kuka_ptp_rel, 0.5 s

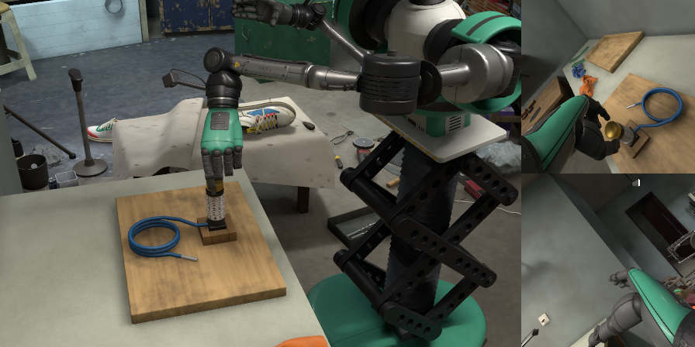R joints -25 -2 78 137 122 -56 12, 266 -433 1093, 77 63 0, 59 -72 35, 96, tips 15 -12 123, 21 106 124, 4 106 125, -13 107 122, -28 104 102. L joints 107 18 -101 79 69 -104 121, 584 102 954, -1 0 -100, -44 -90 0, 24, tips 15 -20 125, 15 -74 125, 6 -43 74, -10 -40 66, -21 -39 59. Torso joints 225. Base. Camera 920 1068 1583, -35 -78 -52, -91 41 0

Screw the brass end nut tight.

R: PTP_REL {A1 0.01, A2 -0.04, A3 0.14, A4 0.00, A5 0.13, A6 -0.08, A7 0.00}
L: PTP_REL {A1 1.69, A2 -18.67, A3 -15.15, A4 -36.30, A5 28.66, A6 -8.33, A7 24.94}
